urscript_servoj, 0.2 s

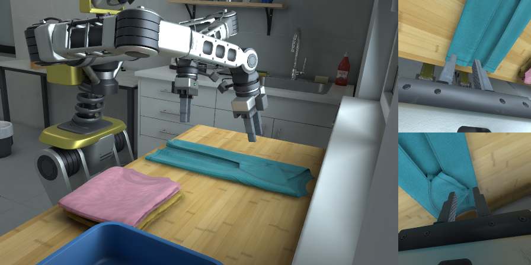R joints 100 12 -107 78 -83 61 -106, 529 25 100, 21 21 -95, 12 96 24, 32. L joints 109 37 -111 138 -96 61 -69, 296 64 95, 11 -22 -97, 17 -96 23, 32. Torso joints 439. Base. Camera 737 -855 386, -37 87 -31, 91 41 6
servoj([1.7513, 0.2018, -1.8668, 1.3631, -1.4491, 1.0708, -1.8491]) # right
rq_move(182) # right
servoj([1.9018, 0.6411, -1.9380, 2.4002, -1.6668, 1.0674, -1.1990]) # left
rq_move(182) # left
set_torso([0.439])
set_base([0.000, 0.000, 0.0000])

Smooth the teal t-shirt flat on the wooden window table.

servoj([1.7595, 0.3145, -1.8579, 1.4470, -1.4231, 1.0740, -1.7943]) # right
servoj([1.8972, 0.7085, -1.9372, 2.3868, -1.6380, 1.0589, -1.1758]) # left
set_base([0.000, 0.000, -0.0001])
